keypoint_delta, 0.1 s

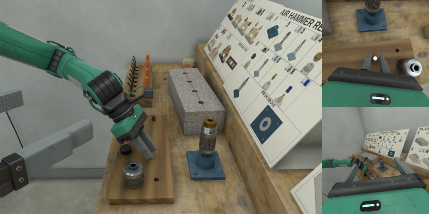R -126 146 245, 56 7 83, 83 0 -56, 110. L -24 453 574, 54 83 -15, -27 0 -96, 23. Base. Camera 498, 1 48 88, 100 -1 0

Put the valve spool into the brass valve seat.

R500500500500500500500500500 L500500500506500523494500477 B500500500
